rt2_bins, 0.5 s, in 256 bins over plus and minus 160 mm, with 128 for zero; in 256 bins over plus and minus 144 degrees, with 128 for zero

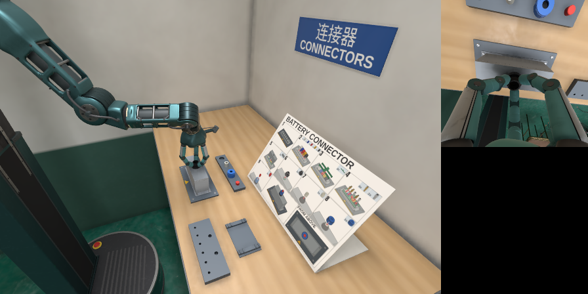R 519 -17 900, -1 -1 -100, -24 -97 1, 19, tips 0 -17 152, 15 9 152, -16 9 152. Base. Camera 465 -704 1432, 18 81 -56, 97 -23 -2

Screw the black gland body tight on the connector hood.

0 127 129 128 128 128 80 248 128 128 128 128 128 128 128 128 128 128 128 128
